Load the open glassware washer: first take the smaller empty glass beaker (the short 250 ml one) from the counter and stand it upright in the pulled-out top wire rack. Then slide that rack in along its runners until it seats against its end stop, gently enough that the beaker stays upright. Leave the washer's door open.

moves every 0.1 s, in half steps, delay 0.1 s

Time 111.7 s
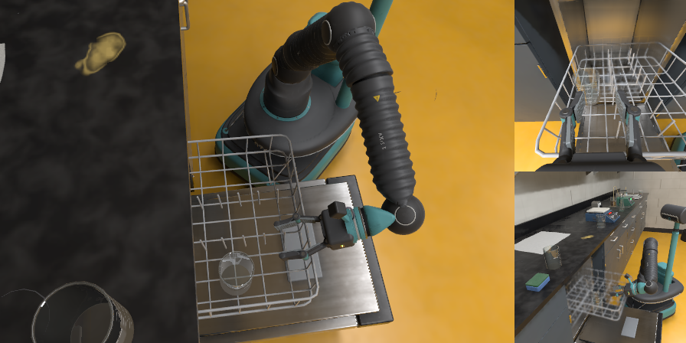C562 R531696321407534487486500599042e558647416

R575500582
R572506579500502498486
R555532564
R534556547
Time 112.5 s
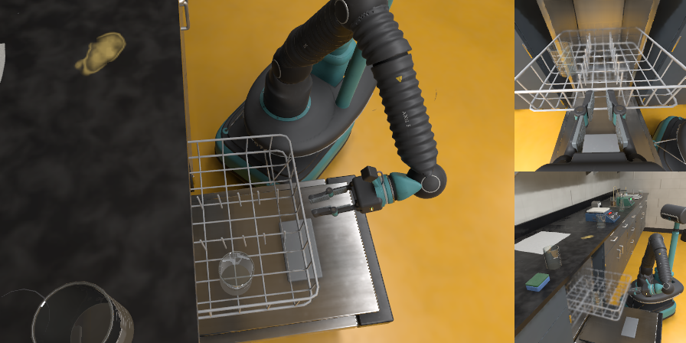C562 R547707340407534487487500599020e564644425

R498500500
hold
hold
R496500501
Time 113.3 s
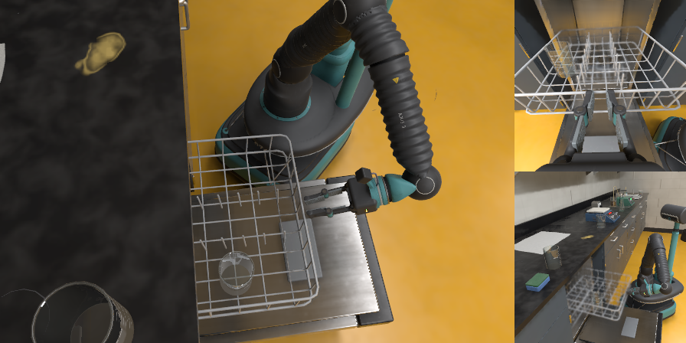C562 R544707340407534488487500599020e562643425

R466500496
R454500495
R446500493
R434500492
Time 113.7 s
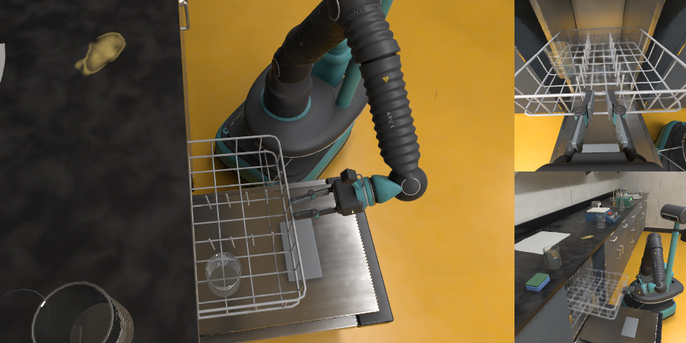C562 R534707338407534488487500599020e558642425

R428500491
R424500490
R424498490
R424498490
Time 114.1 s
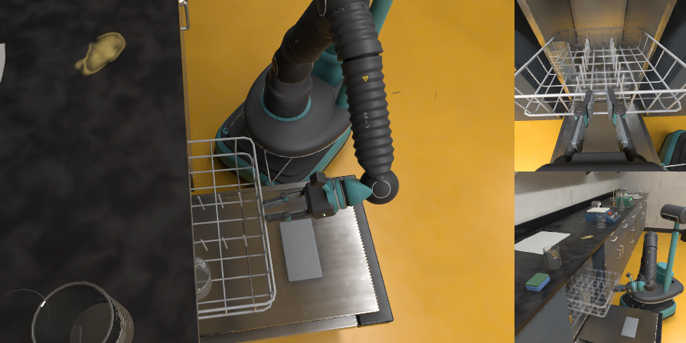C562 R518707336407534488487500599020e552641426

R424500490
R422500490
R422500492
R424500492
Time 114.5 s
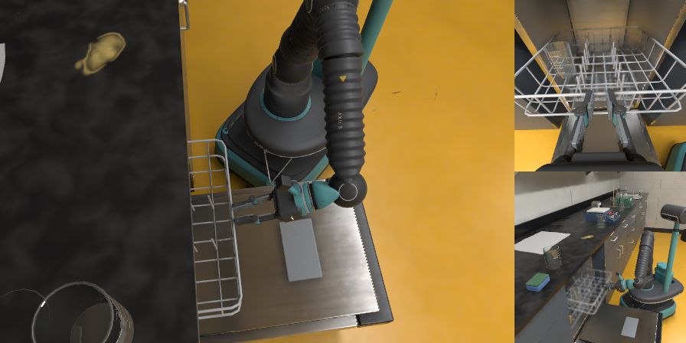C562 R501707334407535488487500599020e547641425

R424500490
R422498490
R422498490
R424500490
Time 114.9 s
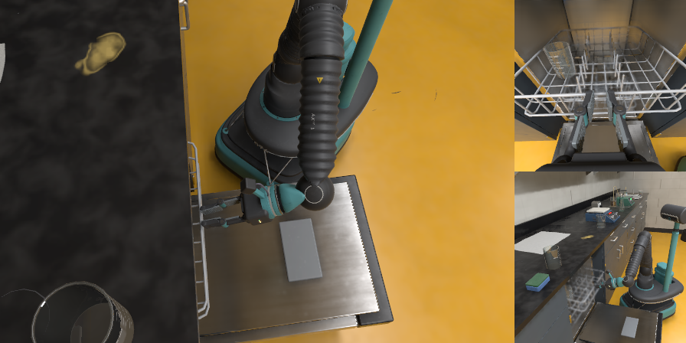C562 R484707332407535488487500599020e541642424

R424500490
R424500490
R426500491
R434500492
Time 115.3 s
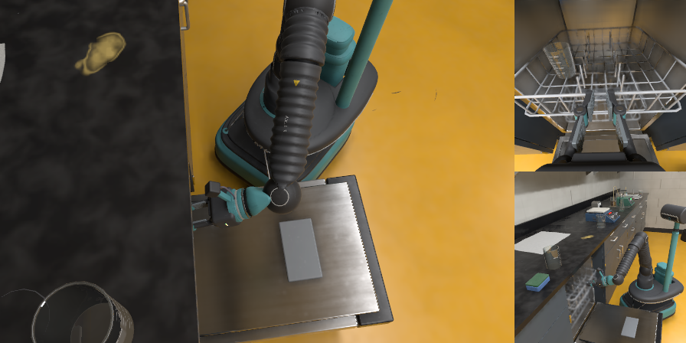C562 R468707329407535488487500599020e535643421

R442500494
R452500495
R462500495
R474500496
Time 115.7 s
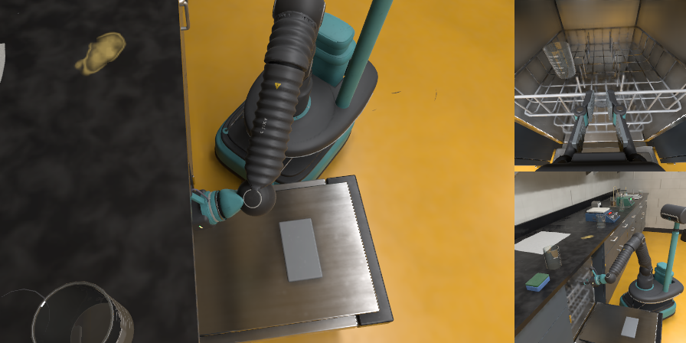C562 R457708328407535488487500599020e531644419

R480498497
R482498498
R484500498
R486500499
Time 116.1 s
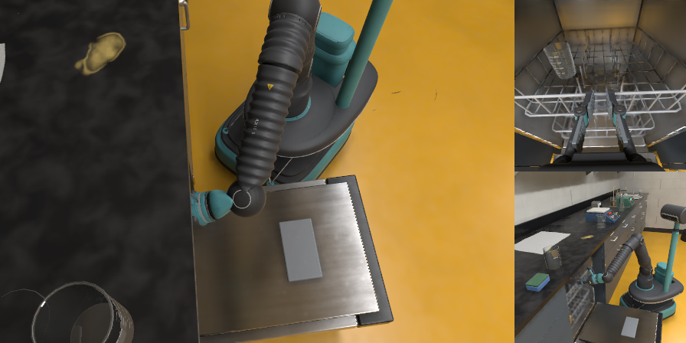C562 R453707327407534488487500599020e529645419

R488500499
hold
hold
R504500501
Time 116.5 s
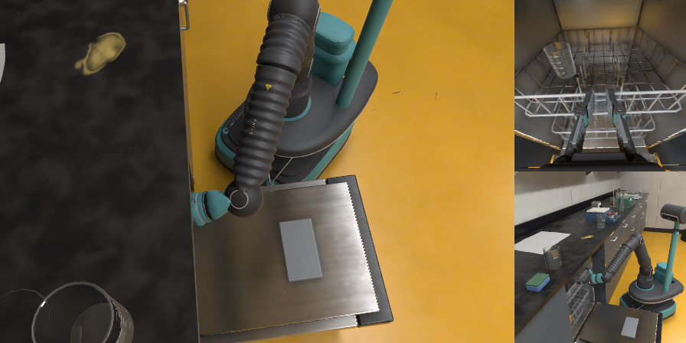C562 R452707327407535488487500599020e529645419

R518500502
R544500504
R568496508500498500524
R584488512
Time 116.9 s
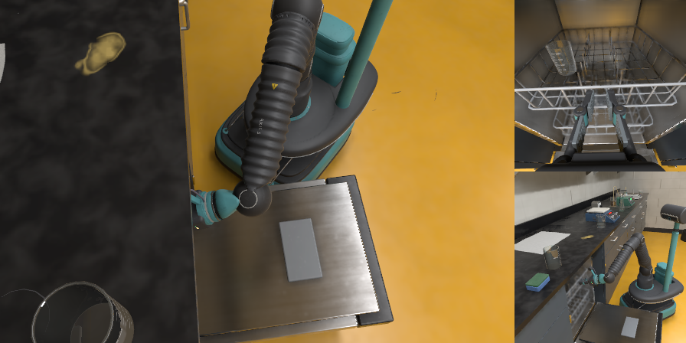C562 R461707328407534487486500599020e532644420

R589482513502500500540
R592480512502502500540
R592478512500502500540
R586480512500500500540
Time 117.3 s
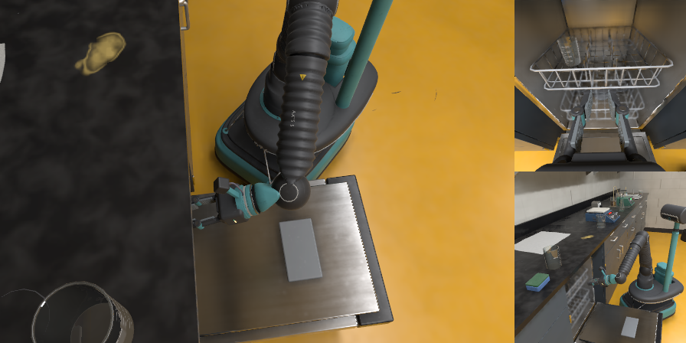C562 R481703331407534487486500599043e540641425

R574482509500500500540
R552488506500502500534
R532492504
R514496501
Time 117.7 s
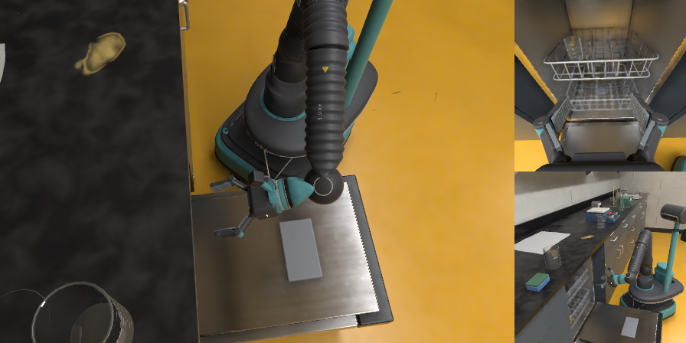C562 R493700333407534487487500599096e544640428

R504498501
hold
hold
hold
